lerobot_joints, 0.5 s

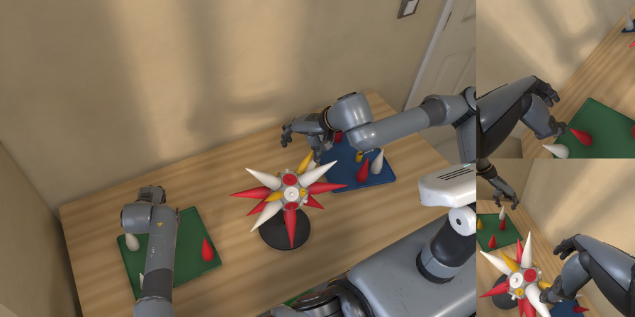R joints 82 60 -54 132 72 -86 69, 480 -7 419, -1 -1 -100, 93 36 -1, 80, tips 16 -1 123, 28 95 125, 6 95 124, -13 40 67. L joints 29 89 -37 106 86 -36 3, 610 381 234, 13 -5 -99, -91 38 -14, 44, tips 17 -17 123, 26 -77 125, 6 -77 125, -13 -40 66. Torso joints 739. Base. Camera -67 445 1253, 56 -27 -78, -47 -88 -3
{"right_j1.pos": 82.0, "right_j2.pos": 59.5, "right_j3.pos": -54.2, "right_j4.pos": 131.9, "right_j5.pos": 72.2, "right_j6.pos": -86.1, "right_j7.pos": 68.7, "right_grip.pos": 83, "right_thumb_x.pos": 16.5, "right_thumb_y.pos": -1.3, "right_thumb_z.pos": 123.4, "right_index_x.pos": 27.9, "right_index_y.pos": 94.7, "right_index_z.pos": 125.1, "right_middle_x.pos": 5.6, "right_middle_y.pos": 94.7, "right_middle_z.pos": 124.4, "right_ring_x.pos": -13.1, "right_ring_y.pos": 40.3, "right_ring_z.pos": 66.6, "left_j1.pos": 28.6, "left_j2.pos": 88.8, "left_j3.pos": -36.6, "left_j4.pos": 105.8, "left_j5.pos": 86.3, "left_j6.pos": -35.8, "left_j7.pos": 2.9, "left_grip.pos": 46, "left_thumb_x.pos": 16.5, "left_thumb_y.pos": -16.6, "left_thumb_z.pos": 123.3, "left_index_x.pos": 26.3, "left_index_y.pos": -77.4, "left_index_z.pos": 125.0, "left_middle_x.pos": 5.6, "left_middle_y.pos": -77.0, "left_middle_z.pos": 125.0, "left_ring_x.pos": -13.1, "left_ring_y.pos": -39.9, "left_ring_z.pos": 66.2, "t1.pos": 739.2, "forward.pos": 0.0, "left.pos": 0.0, "turn_left.pos": 0.0}

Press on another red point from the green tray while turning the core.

{"right_j1.pos": 83.4, "right_j2.pos": 46.6, "right_j3.pos": -69.6, "right_j4.pos": 128.4, "right_j5.pos": 57.4, "right_j6.pos": -99.3, "right_j7.pos": 102.2, "right_grip.pos": 83, "right_thumb_x.pos": 16.6, "right_thumb_y.pos": -1.2, "right_thumb_z.pos": 123.5, "right_index_x.pos": 27.6, "right_index_y.pos": 94.9, "right_index_z.pos": 125.0, "right_middle_x.pos": 5.6, "right_middle_y.pos": 94.9, "right_middle_z.pos": 124.4, "right_ring_x.pos": -13.2, "right_ring_y.pos": 40.4, "right_ring_z.pos": 66.2, "left_j1.pos": 32.4, "left_j2.pos": 77.8, "left_j3.pos": -44.0, "left_j4.pos": 96.4, "left_j5.pos": 68.9, "left_j6.pos": -42.2, "left_j7.pos": 19.6, "left_grip.pos": 46, "left_thumb_x.pos": 16.5, "left_thumb_y.pos": -16.4, "left_thumb_z.pos": 123.3, "left_index_x.pos": 25.8, "left_index_y.pos": -77.5, "left_index_z.pos": 125.0, "left_middle_x.pos": 5.6, "left_middle_y.pos": -77.0, "left_middle_z.pos": 124.9, "left_ring_x.pos": -13.3, "left_ring_y.pos": -40.1, "left_ring_z.pos": 65.5, "t1.pos": 741.0, "forward.pos": 0.0, "left.pos": 0.0, "turn_left.pos": 0.0}
